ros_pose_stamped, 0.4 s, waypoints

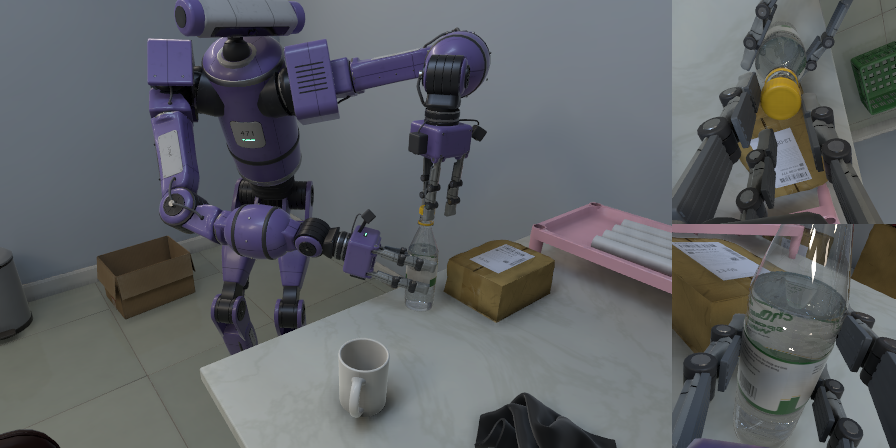R 450 483 93, 12 98 -18, 99 -12 0, 56. L 443 492 235, 0 0 -100, -83 -56 0, 29. Camera 1305 401 569, -91 -11 -41, -12 99 0
right_pose: {position: {x: 0.4504, y: 0.4828, z: 0.0932}, orientation: {x: -0.573, y: -0.509, z: -0.480, w: 0.426}}
right_gripper: {position: 0.0558}
left_pose: {position: {x: 0.4426, y: 0.4917, z: 0.2347}, orientation: {x: 0.883, y: -0.468, z: -0.001, w: 0.001}}
left_gripper: {position: 0.0287}

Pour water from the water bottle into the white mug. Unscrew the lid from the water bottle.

right_pose: {position: {x: 0.4550, y: 0.4817, z: 0.1094}, orientation: {x: -0.587, y: -0.482, z: -0.477, w: 0.442}}
right_gripper: {position: 0.0520}
left_pose: {position: {x: 0.4845, y: 0.4696, z: 0.2862}, orientation: {x: 0.830, y: -0.552, z: 0.064, w: -0.049}}
left_gripper: {position: 0.0212}
